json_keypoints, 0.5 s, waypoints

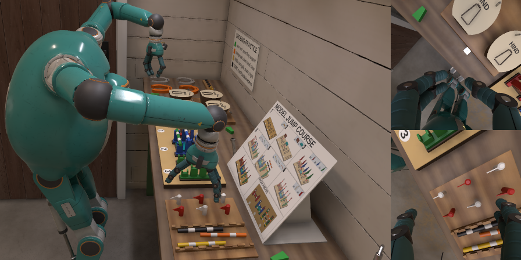R 389 -458 90, -11 13 -98, 91 -38 -16, 126, tips 0 -76 145, 12 75 146, -12 74 147. L 316 332 189, 1 0 -100, 70 -72 1, 28, tips 0 23 145, 12 -22 146, -12 -22 147. Base. Camera 203 -1318 685, 18 89 -42, 98 -16 9
{"right": {"points": [403.1, -473.3, 208.0, 322.7, -430.1, 101.2, 456.2, -485.0, 78.5], "thumb": [0.0, -75.7, 145.4], "index": [11.5, 74.5, 146.5], "middle": [-11.5, 74.0, 146.8]}, "left": {"points": [314.9, 332.4, 309.2, 332.9, 315.2, 189.4, 299.4, 349.5, 189.0], "thumb": [0.0, 23.3, 145.2], "index": [11.5, -21.8, 146.4], "middle": [-11.5, -21.6, 146.6]}, "base": [0.0, 0.0, 0.000]}

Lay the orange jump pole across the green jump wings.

{"right": {"points": [458.2, -585.0, 176.6, 385.5, -565.3, 58.0, 531.6, -565.2, 58.4], "thumb": [0.0, -75.2, 145.5], "index": [11.5, 74.4, 146.5], "middle": [-11.5, 73.9, 146.8]}, "left": {"points": [315.3, 332.2, 308.8, 333.3, 315.0, 189.0, 299.6, 349.4, 188.7], "thumb": [0.0, 24.1, 145.2], "index": [11.5, -21.9, 146.4], "middle": [-11.5, -21.7, 146.5]}, "base": [0.1, -0.1, 0.000]}
